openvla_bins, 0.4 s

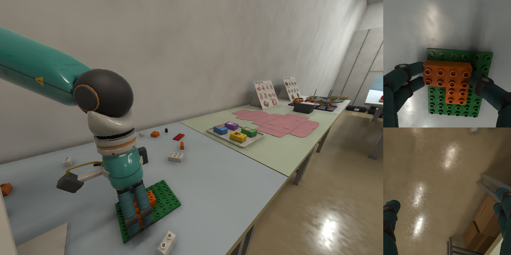R 501 53 -8, 0 93 38, -87 -19 45, 126, tips 0 -75 146, 12 74 147, -12 74 147. L -120 173 269, 2 94 34, -61 -26 75, 57, tips 0 37 145, 12 -37 146, -12 -37 146. Base. Head 22 22. Camera 293, 0 -92 -38

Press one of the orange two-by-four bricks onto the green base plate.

128 128 128 128 128 128 255 128 128 128 128 128 128 128 128 128 128 135 130 128 128 128 85 128 128 128 128 128 128 128 128 128 128 128 128 128 128
